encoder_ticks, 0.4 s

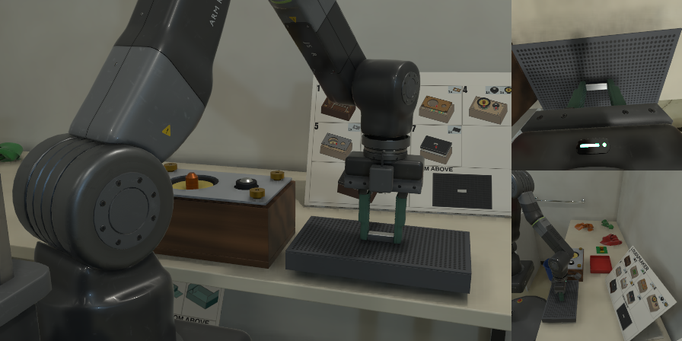R joints 24 39 97 0 44 -24, 442 -240 60, 0 0 -100, 0 -100 0, 39. Torso joints 411. Base. Camera -392 -328 381, 91 32 -26, 32 -95 -1
2320,2491,3151,2051,2551,1775,39,411,0,0,2048

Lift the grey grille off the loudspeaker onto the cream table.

2319,2510,3160,2047,2518,1779,56,411,0,0,2048
